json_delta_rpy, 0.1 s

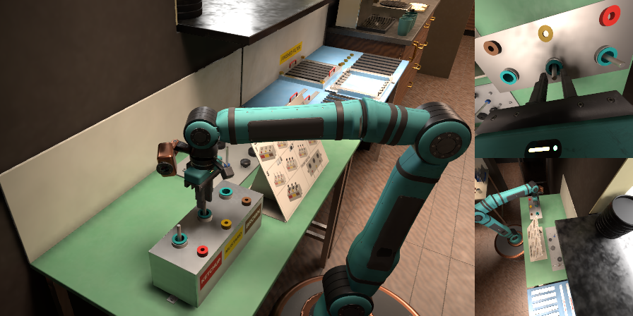R 455 207 985, 0 0 -100, -1 100 0, 26. Base. Camera -27 892 1666, 41 -73 -54, -86 -51 3

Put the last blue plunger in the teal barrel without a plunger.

{"arm": {"position": {"x": 1.8, "y": -4.4, "z": 11.7}}}
